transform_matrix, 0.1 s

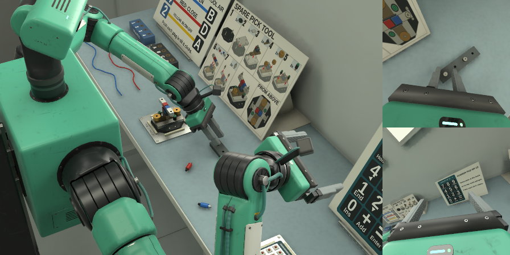R 435 -425 1359, 90 18 -40, 4 -94 -34, 110. L 555 168 922, 39 -41 -82, -72 -70 0, 29. Base. Camera -127 -1052 2125, 34 69 -64, 89 -45 -2
right matrix: 0.439 0.037 0.898 0.435 -0.287 -0.941 0.179 -0.425 0.851 -0.336 -0.403 1.359; gripper: 0.110
left matrix: 0.575 -0.717 0.394 0.555 -0.591 -0.697 -0.406 0.168 0.565 0.001 -0.825 0.922; gripper: 0.029
base: 0.000 0.000 0.000

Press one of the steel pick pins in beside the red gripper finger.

right matrix: 0.439 0.037 0.898 0.434 -0.288 -0.941 0.179 -0.425 0.851 -0.337 -0.403 1.360
left matrix: 0.575 -0.716 0.395 0.555 -0.591 -0.698 -0.405 0.169 0.566 0.000 -0.825 0.912
